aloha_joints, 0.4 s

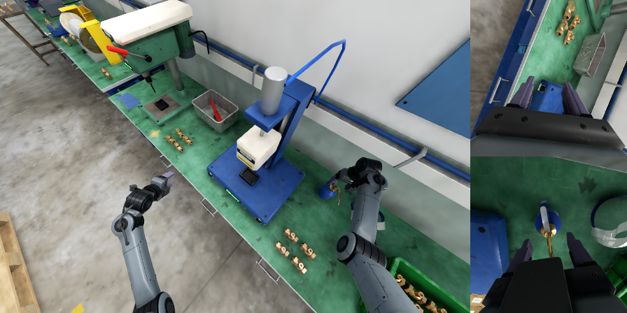R joints 27 18 31 57 -18 -89 7, 512 -551 167, 0 0 -100, -40 -92 0, 70. L joints -3 -5 29 107 -46 -56 -93, 512 322 236, 69 -12 -72, 66 -32 68, 55. Torso joints 643. Base. Head 0 60. Camera 227 0 959, 50 0 -87, 0 -100 0
[-0.056, -0.093, 0.503, 1.865, -0.803, -0.982, -1.624, 0.58, 0.466, 0.313, 0.533, 0.998, -0.312, -1.554, 0.114, 0.74, 0.643, 0.000, 0.000, 0.000, -0.001, 1.048]

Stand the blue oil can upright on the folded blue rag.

[-0.057, -0.093, 0.501, 1.864, -0.799, -0.980, -1.627, 0.58, 0.484, 0.348, 0.482, 0.843, -0.333, -1.419, 0.157, 0.74, 0.643, 0.000, 0.000, 0.000, 0.001, 1.048]
